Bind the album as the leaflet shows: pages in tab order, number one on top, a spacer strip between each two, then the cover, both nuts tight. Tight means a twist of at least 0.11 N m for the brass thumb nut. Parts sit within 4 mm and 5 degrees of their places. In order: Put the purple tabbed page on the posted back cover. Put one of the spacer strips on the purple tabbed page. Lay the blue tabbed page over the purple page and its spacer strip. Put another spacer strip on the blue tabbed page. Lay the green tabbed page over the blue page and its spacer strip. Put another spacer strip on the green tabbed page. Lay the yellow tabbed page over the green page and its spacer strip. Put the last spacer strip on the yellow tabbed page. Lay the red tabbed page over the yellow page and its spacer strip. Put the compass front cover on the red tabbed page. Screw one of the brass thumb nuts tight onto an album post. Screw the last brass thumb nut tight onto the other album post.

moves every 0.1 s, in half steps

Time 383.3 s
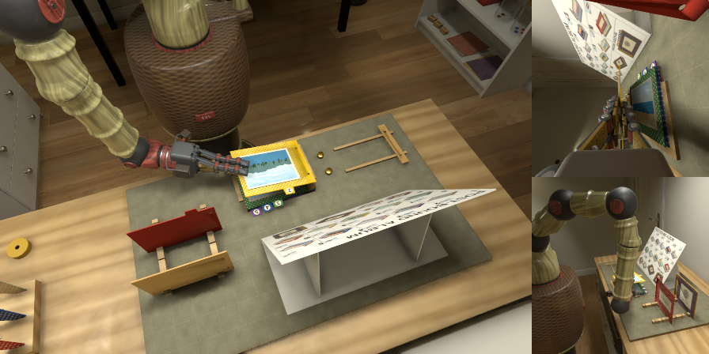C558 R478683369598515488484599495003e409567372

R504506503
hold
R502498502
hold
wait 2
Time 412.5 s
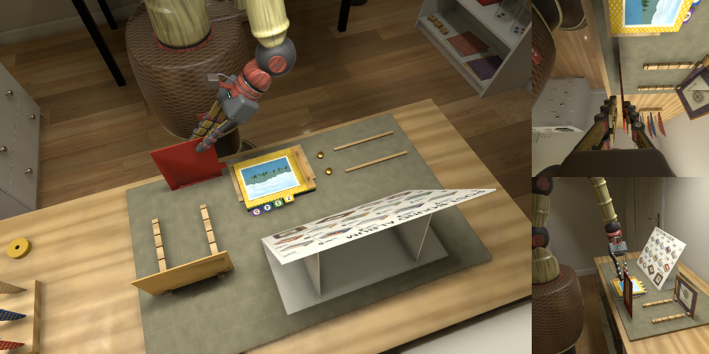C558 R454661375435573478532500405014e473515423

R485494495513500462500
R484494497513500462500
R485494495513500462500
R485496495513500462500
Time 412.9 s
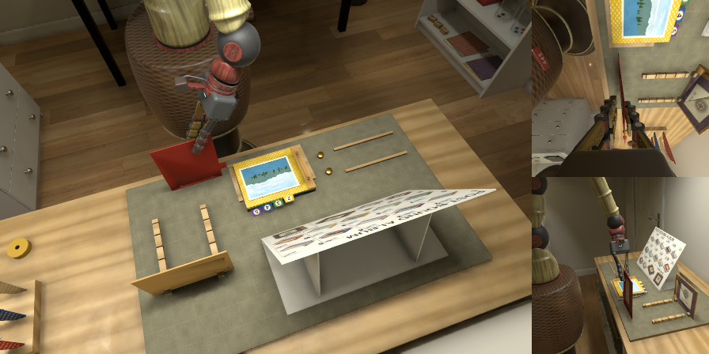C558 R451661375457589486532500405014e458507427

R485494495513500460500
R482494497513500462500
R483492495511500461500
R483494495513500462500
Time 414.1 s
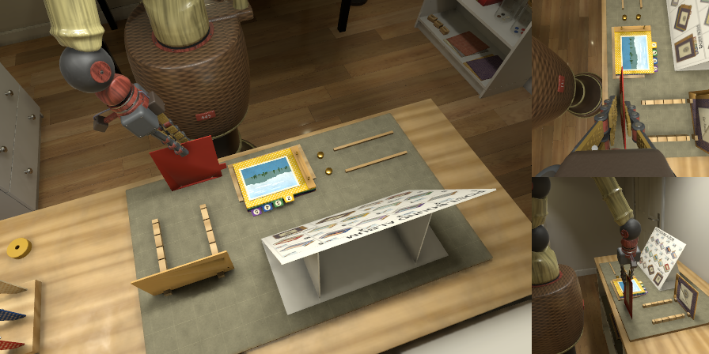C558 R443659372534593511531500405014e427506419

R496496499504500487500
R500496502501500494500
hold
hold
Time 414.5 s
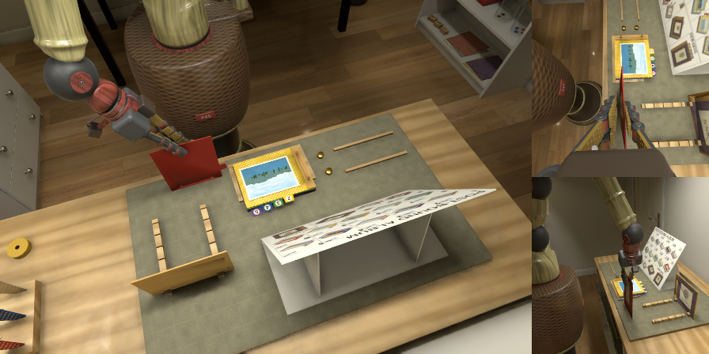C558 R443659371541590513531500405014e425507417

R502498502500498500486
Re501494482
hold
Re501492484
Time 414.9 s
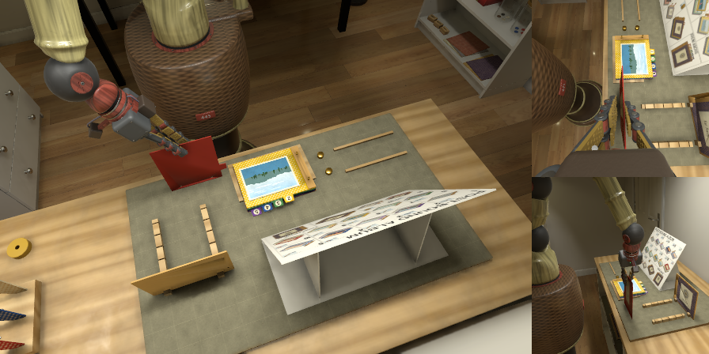C558 R443659371541590513532500405012e425508416

Re501492484
Re501492484
Re501492482
Re501492482
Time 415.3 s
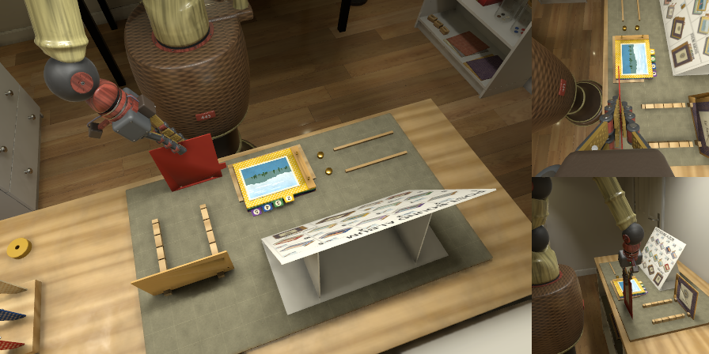C558 R443659371541590513532500405001e425507416

Re501492482
Re501492482
Re501492482
Re501492482
Re501492482
Re501492482
Re501492482
Re501492482
Re501492482
hold
R499498504
hold
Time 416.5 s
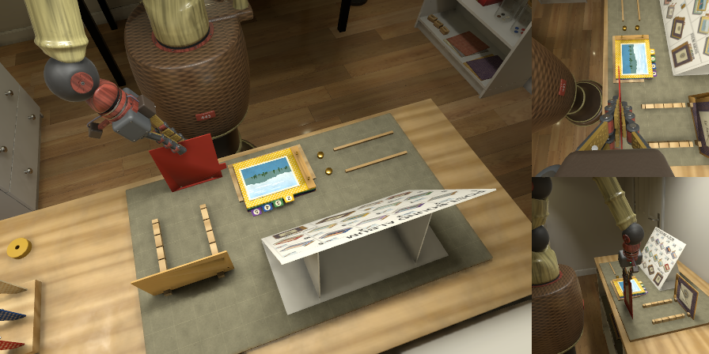C558 R443659372541590513532500405001e425507416

hold
hold
R500492502
R500484502502502502500
R504472501504508501500
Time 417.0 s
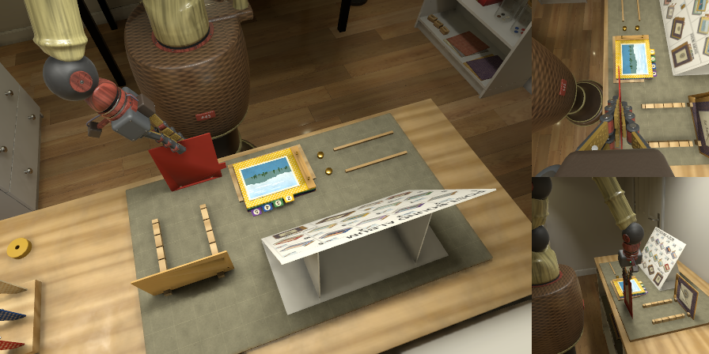C558 R442658372540591513531500405001e425507417

R510464500506516501500
R515466496508524499500
R521474495512532498500
R523482494516536499500
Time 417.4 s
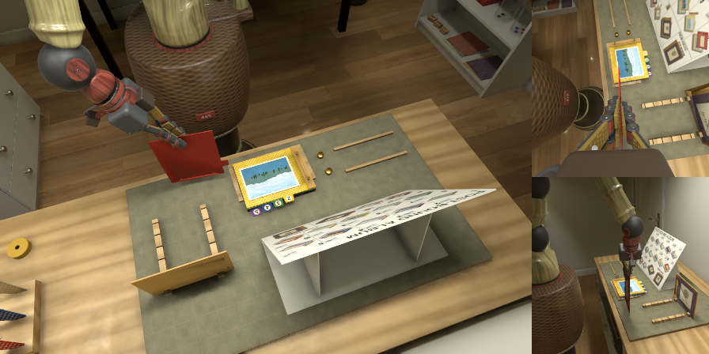C558 R445652371542590513517506402001e426504421

R523482494516538499500
R521482493516538499500
R523482496514538498500
R521484495514536500500
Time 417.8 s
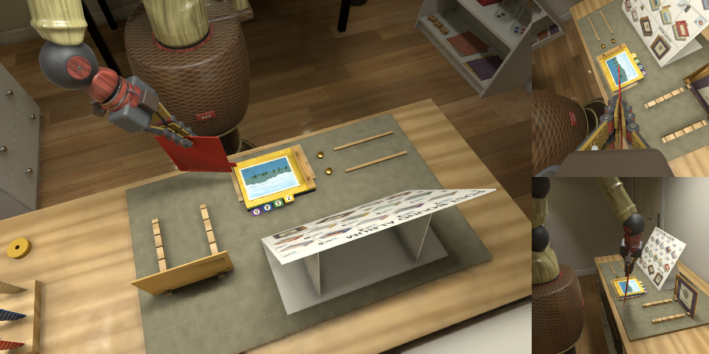C558 R450649369545588511491517402001e427504422

R523486496516536499500
R523490498517536495500
R523498498518534491500
R520506499518532489500
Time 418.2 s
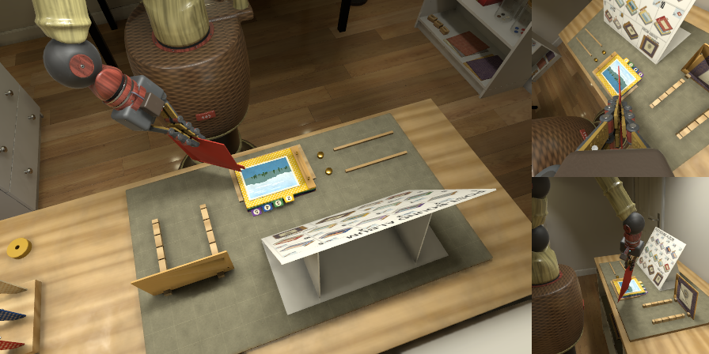C558 R454648368550586510468529410001e428504422

R520512501521532485500
R520516501521532483500
R520514501521532483500
R520514501519532485500
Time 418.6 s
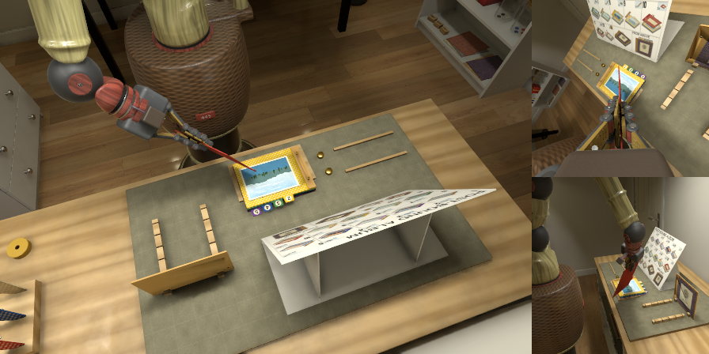C558 R459651368561579510453546424001e426508415

R522514504519532485500
R522516504521532485500
R522514502521530485500
R522514500519530485500
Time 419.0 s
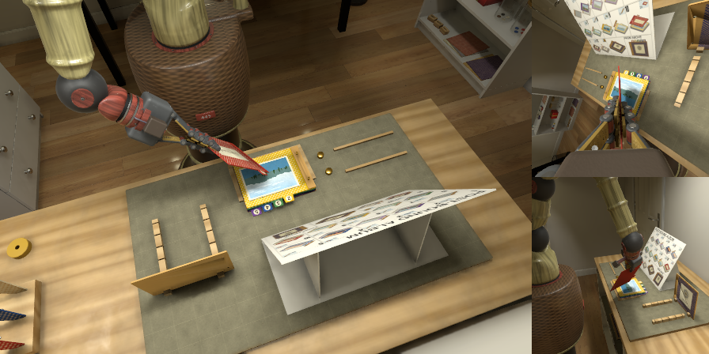C558 R463654368570571507444560443001e423512409

R522518504519530483500
R523524506518528479500
R525530508518524475500
R529538511517522470500
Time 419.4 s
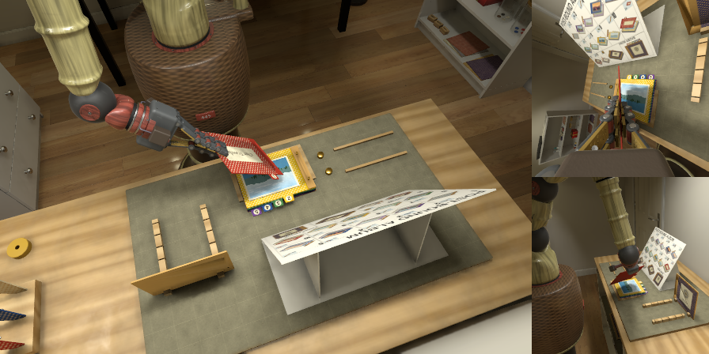C558 R468659368580560501444574463001e420520401

R528542513515522470500
R528544513515522468500
R528542513515520468500
R527546511515518468500
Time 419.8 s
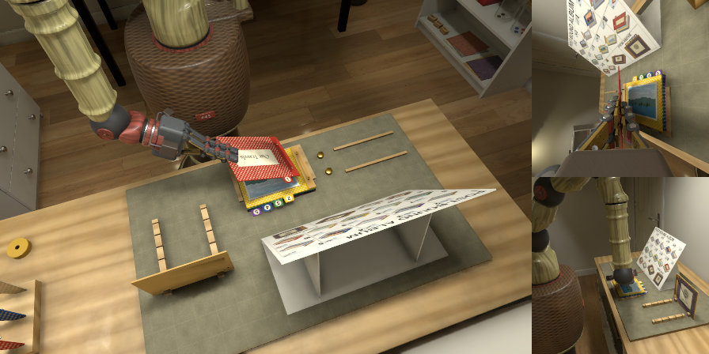C558 R473668370591542495458588480001e414536388

R525548506514518468500
R522554502514514468500e479626430
R516556499511510469500e480628436
R511546496508506475500
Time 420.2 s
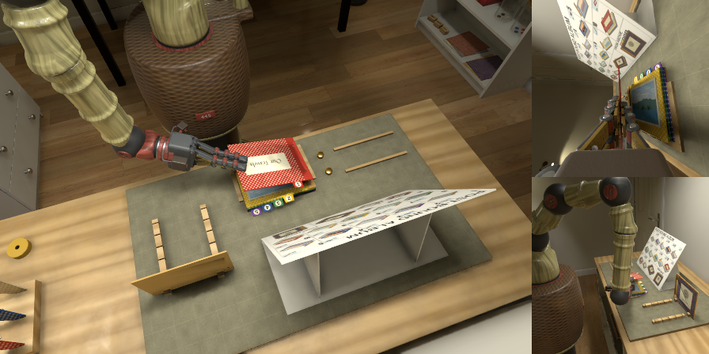C558 R478679369597522489477597492001e410560375

R509532497505504483500
R506514501
R504506503501500496500
hold
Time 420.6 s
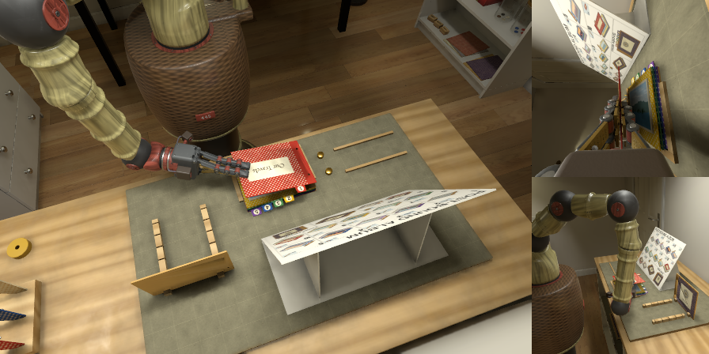C558 R478684369598514488485599495001e409570371

hold
hold
hold
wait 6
R502500502
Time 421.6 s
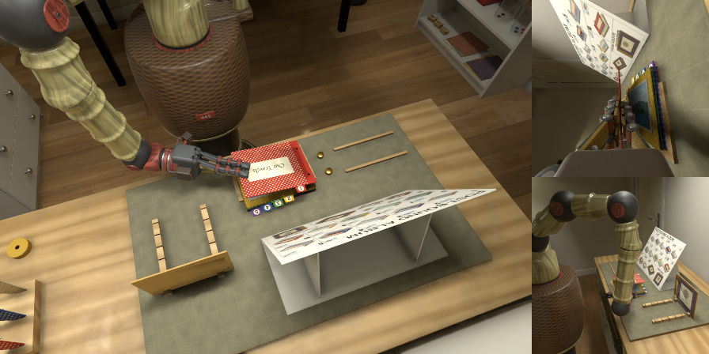C558 R478684369598514488485599495001e409571371

R502502502
R502508502500500498500
R502510502
R504510503
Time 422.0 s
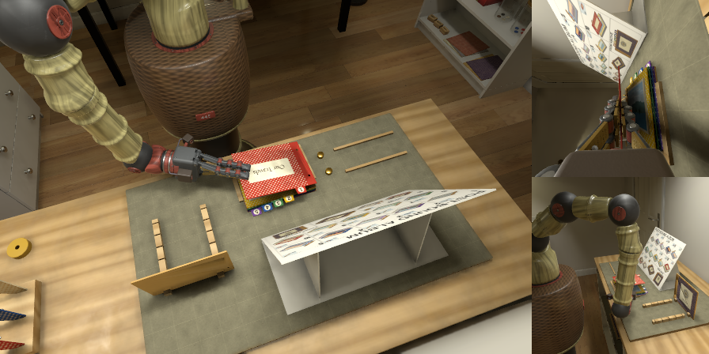C558 R479686368598513488486599495001e409573371

hold
R501500504
hold
hold
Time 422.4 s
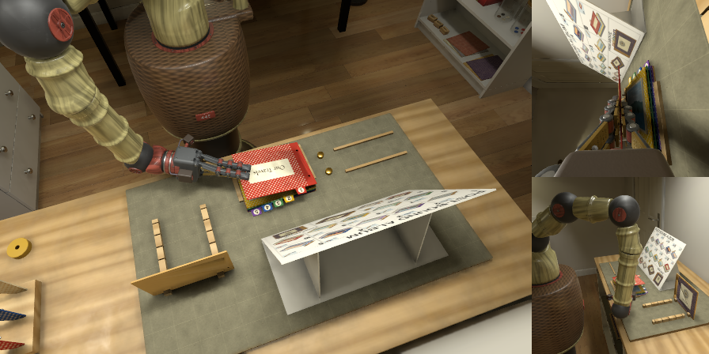C558 R479687369598513488486599495001e409574370

R502498502
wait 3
R502502502
R502506502
R502508502
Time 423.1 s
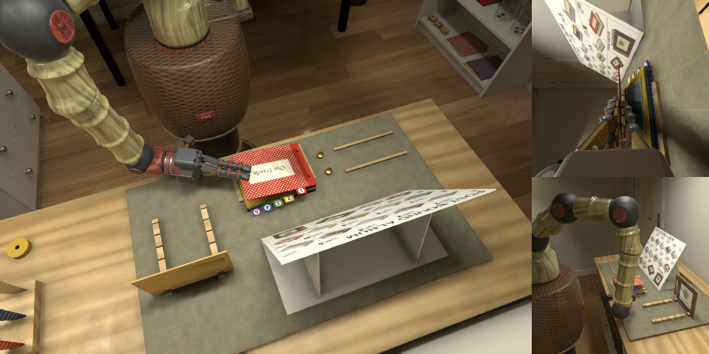C558 R479688369598513488486599495001e409575370

R500508500
R500510502
R502508502
R502504502
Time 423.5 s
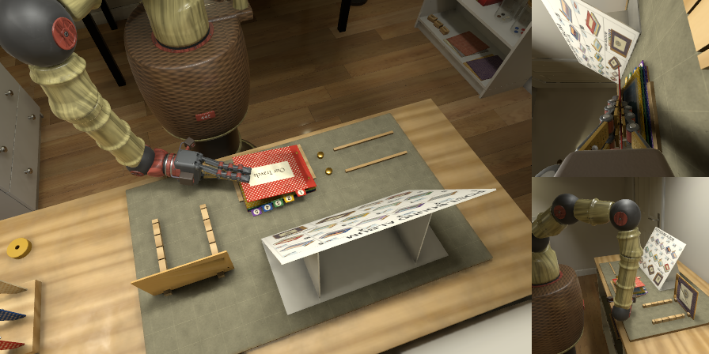C558 R479690369598513488486599495001e409577369

hold
hold
hold
R502496502500500500516
hold
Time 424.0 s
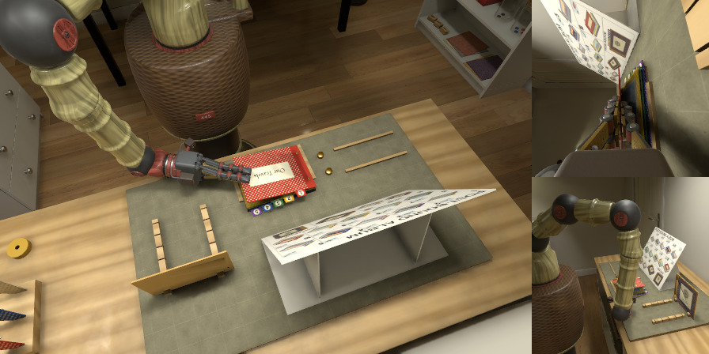C558 R479690368598513488486599495001e409578369

hold
hold
hold
hold
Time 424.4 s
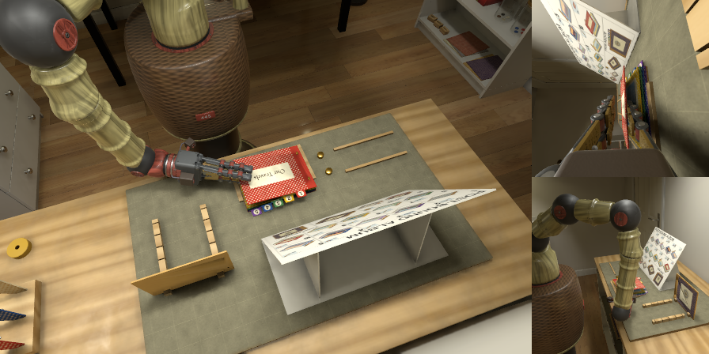C558 R479690368598513488486599495022e409578369

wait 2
R496498501
R490498498
R477498494
R464496488
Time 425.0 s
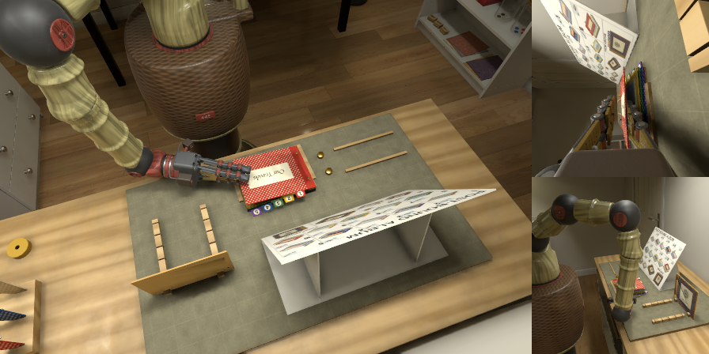C558 R477690368598513488486599495022e407578370

R454494482498500500500
R450490482494498501500
R449480479487490504500
R448468473478484509500
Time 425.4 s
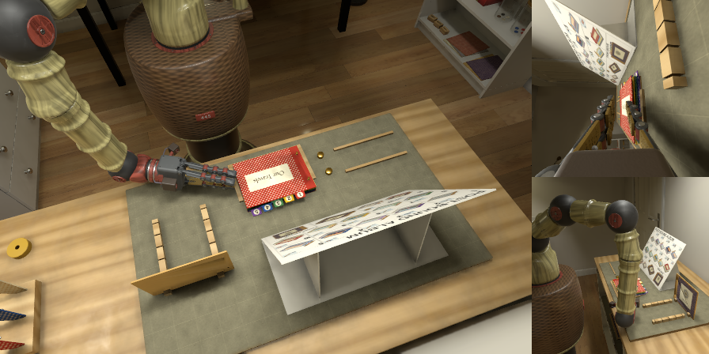C558 R467689364599513490486599491022e399576372

R448460471472478510500
R448456471470476511500
R448454471468476511500
R448454469468476511500
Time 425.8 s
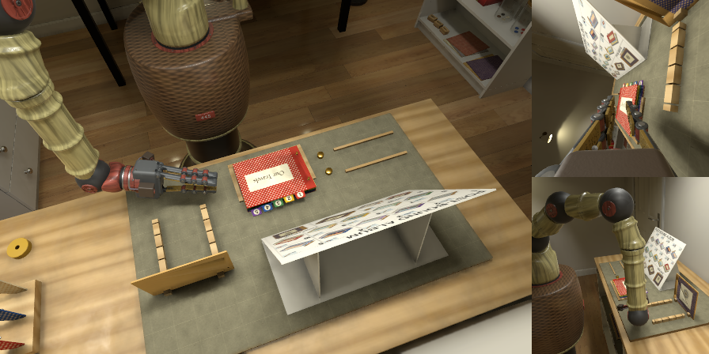C558 R456681358598519502482593469022e396565376

R448454471468476511500
R446454471468476511500
R446454471468476511500
R446454471468474511500
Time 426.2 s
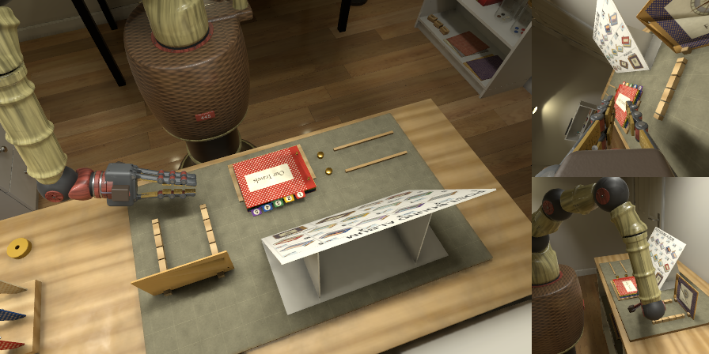C558 R445672352595528512483582446022e395557379

R448454469468474511500
R449454467468476511492
R452458461468476511500
R453462454468476511500
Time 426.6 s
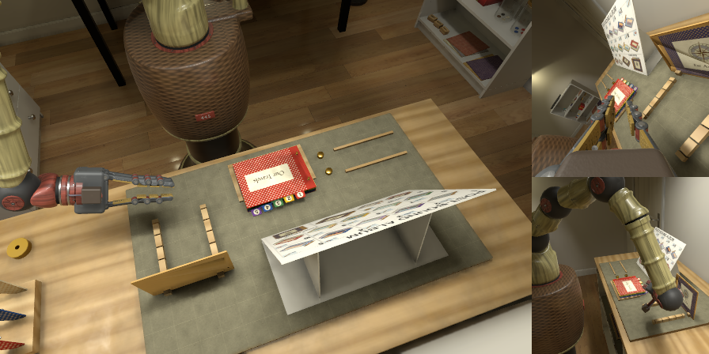C558 R434664344590539521488567427022e396549382

R461468441470476511500
R465472429470476511500
R469474422468476511500
R467474421468476511500
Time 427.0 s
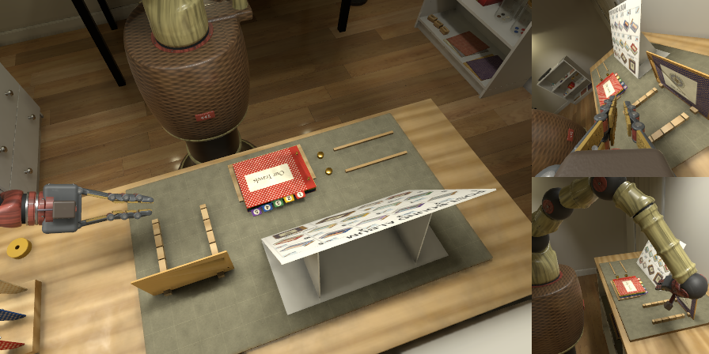C558 R426659331582550526497549413014e398549380

R466474423468476511500
R466474423466476510500
R468474424466478510500
R468474424468478511500
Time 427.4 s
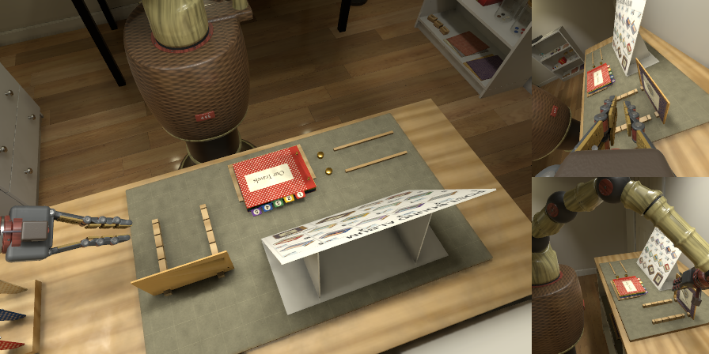C558 R419654314574562527510529405014e399552377

R474480425468478511500
R486490427468476511500
R505504432468478511500
R520516441472480510500
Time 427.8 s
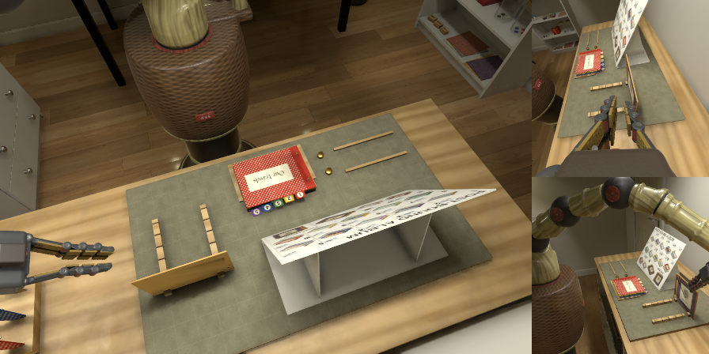C558 R416652299565572524525509404014e402557373

R523516461479486507500
R516510478487492504500
hold
hold
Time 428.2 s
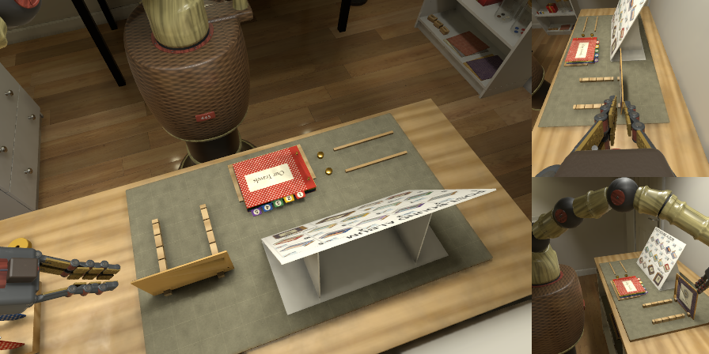C558 R419655293561576521532500405014e405560371

hold
R504498503
hold
R504496503
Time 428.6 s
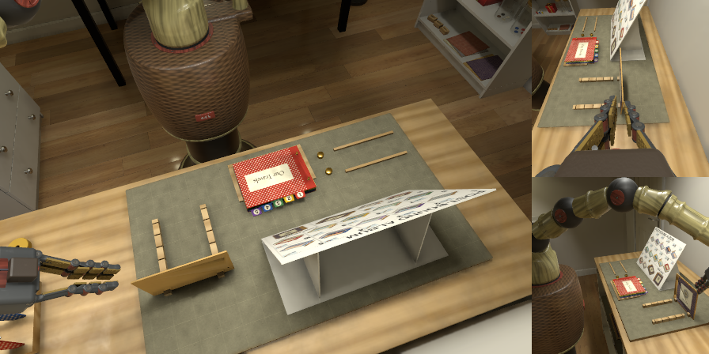C558 R419656293561576520531500405014e405560371

hold
hold
hold
hold
R504500503
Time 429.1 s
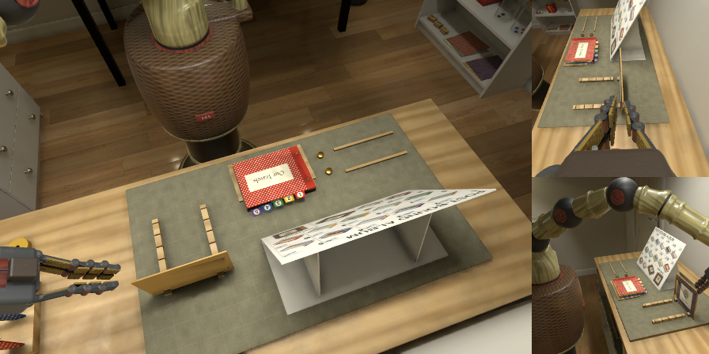C558 R419655293561576520531500405014e405560371

R508506503502500502500
R516518503506500503500
R524528504508500503500
R535542510506500503500
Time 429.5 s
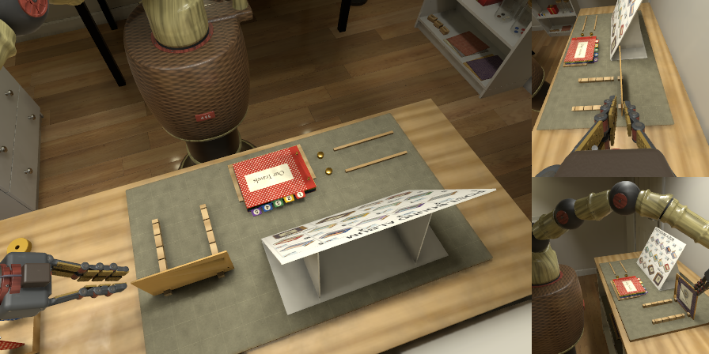C558 R422660293560577523531504405014e406563369

R540548517
R541548521
R535540518
R524526512
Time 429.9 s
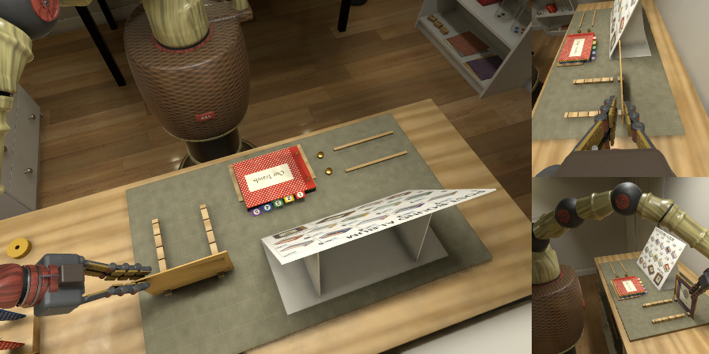C558 R430670296559577524531505405014e410564368

R515514509
hold
hold
R502496502
R502496502500500500486
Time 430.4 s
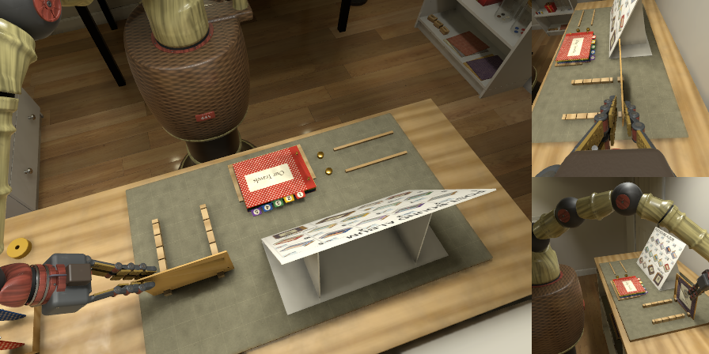C558 R431671296560577523531505405014e411564368

hold
hold
hold
hold
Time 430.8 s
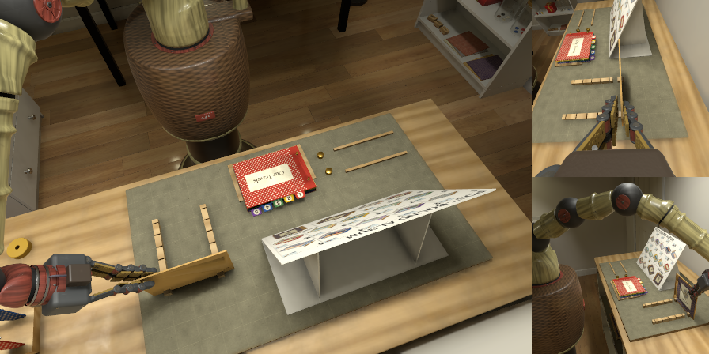C558 R431671296560577524531505405005e411564368

hold
hold
hold
hold
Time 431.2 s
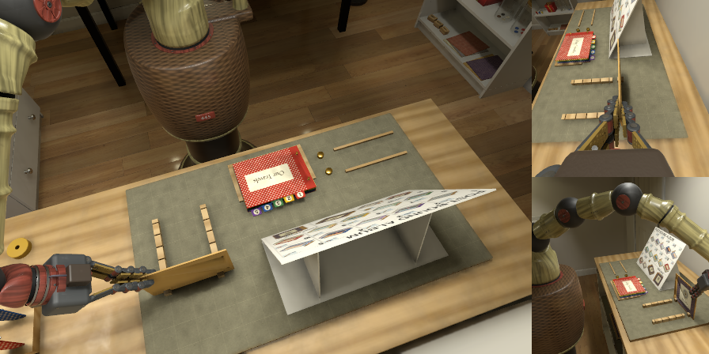C558 R431671296560577523532504405002e411564368

hold
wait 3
R501492504
R501482504
R501458504
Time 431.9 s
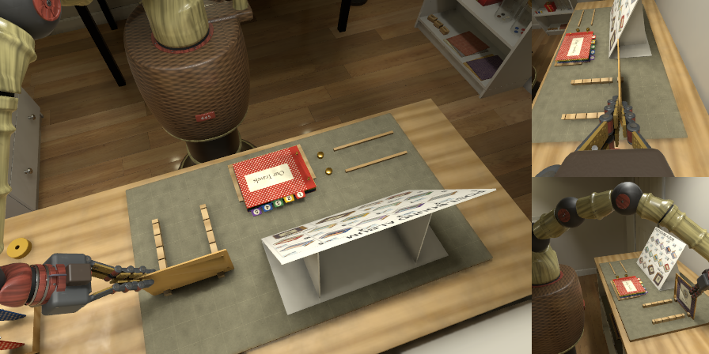C558 R431671296560577523531504405002e411563368

R501436508
R495424528499500506500
R491426551498500510500
R484440581495500517500
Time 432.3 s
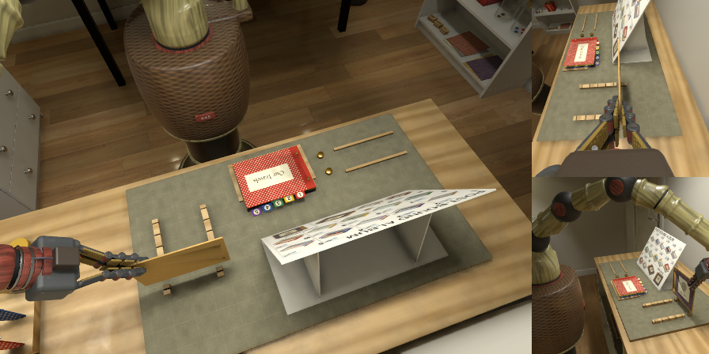C558 R430658301557579522531504405002e412550374

R479454600494498521500
R477462612494498523500
R477464614494498523500
R477464614494498525500
